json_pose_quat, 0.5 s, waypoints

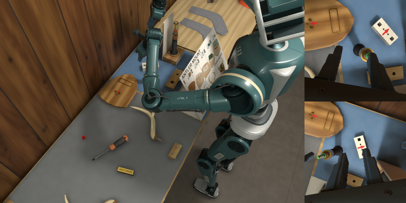R 617 -41 326, 28 22 -93, 61 -79 0, 25. L 560 93 241, 37 -9 -93, -24 -97 0, 42. Base. Camera -32 837 1187, 34 -47 -82, -82 -58 -1
{"right": {"position": [0.617, -0.041, 0.326], "rotation": [0.060, -0.931, -0.315, -0.172], "gripper": 0.025}, "left": {"position": [0.560, 0.093, 0.241], "rotation": [0.023, 0.974, -0.120, 0.192], "gripper": 0.042}, "base": [0.000, 0.000, 0.000]}

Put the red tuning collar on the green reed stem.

{"left": {"position": [0.577, 0.269, 0.174], "rotation": [-0.017, 0.972, 0.025, 0.233]}}
